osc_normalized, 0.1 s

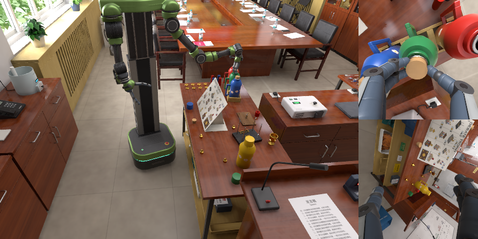R 459 -124 357, 26 76 -60, -28 65 70, 126, tips 0 -75 146, 12 74 147, -12 74 147. L 161 849 245, 3 -3 -100, -59 80 -4, 28, tips 0 22 143, 12 -23 146, -12 -23 146. Base. Camera 1825 -389 1217, -73 29 -62, 36 93 1

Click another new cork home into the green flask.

[0.000, 0.000, 0.000, 0.000, 0.000, 0.000, -1.00, 0.000, 0.000, 0.000, 0.000, 0.000, 0.000, 0.000, 0.000, 0.000, 0.000, 0.001, -0.012, 0.000, 0.000, 0.000, 0.80, 0.000, 0.094, 0.050, 0.000, -0.081, 0.037, 0.000, -0.075, 0.031, 0.000, 0.000, 0.000]
